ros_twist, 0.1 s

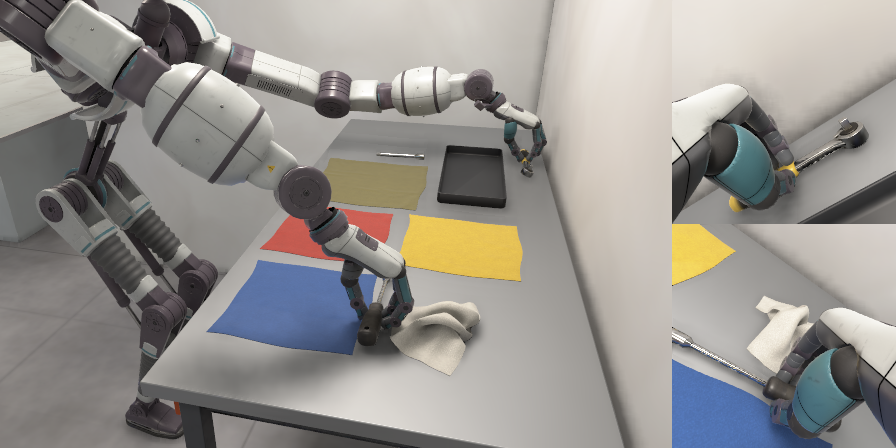R 814 -490 885, 0 1 -100, 100 5 0, 20, tips 22 40 152, 29 79 154, 6 82 155. L 1076 402 891, 18 -1 -98, -98 -1 -18, 7, tips 22 -47 151, 29 -72 153, 6 -77 154. Base. Camera 967 -1256 1435, -25 86 -44, 96 28 0

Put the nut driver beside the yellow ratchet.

right_twist: {linear: {x: 0.004, y: 0.002, z: 0.044}, angular: {x: 0.00, y: 0.00, z: 0.00}}
right_gripper: {position: 0.006}
right_thumb: {thumb_x: 0.000, thumb_y: 0.000, thumb_z: 0.000}
right_index: {index_x: 0.000, index_y: 0.000, index_z: 0.000}
right_middle: {middle_x: 0.000, middle_y: 0.000, middle_z: 0.000}
left_twist: {linear: {x: -0.019, y: 0.000, z: 0.054}, angular: {x: 0.00, y: 0.00, z: 0.00}}
left_gripper: {position: 0.000}
left_thumb: {thumb_x: 0.000, thumb_y: 0.000, thumb_z: 0.000}
left_index: {index_x: 0.000, index_y: 0.000, index_z: 0.000}
left_middle: {middle_x: 0.005, middle_y: 0.016, middle_z: -0.010}
cmd_vel: {linear: {x: 0.000, y: 0.000}, angular: {z: 0.00}}
